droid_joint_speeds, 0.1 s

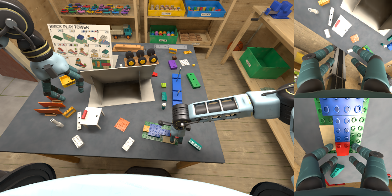R joints 79 34 -121 114 -115 67 -83, 334 -132 830, -1 -11 -99, 99 -14 1, 42, tips 18 -30 131, 19 28 131, -19 23 130, -19 -22 130. L joints 88 78 -71 124 -76 104 -2, 362 289 1131, -7 -5 -100, 62 -78 0, 44, tips 18 30 131, 19 -30 131, -19 -31 131, -19 30 131. Torso joints 778. Base. Head 4 56. Camera 124 6 1466, 56 4 -83, 7 -100 0

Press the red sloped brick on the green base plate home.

[0.05, 0.01, 0.03, 0.06, 0.04, 0.05, 0.01, 0.64, 0.000, 0.000, 0.000, 0.000, 0.000, 0.000, 0.000, 0.012, 0.004, 0.000, -0.012, 0.000, 0.00, 0.00, 0.00, 0.00, 0.00, 0.00, 0.00, 0.61, 0.000, 0.000, 0.000, 0.000, 0.000, 0.000, 0.000, 0.000, 0.000, 0.000, 0.000, 0.000, 0.001, 0.000, 0.000, 0.00, 0.00, 0.00]
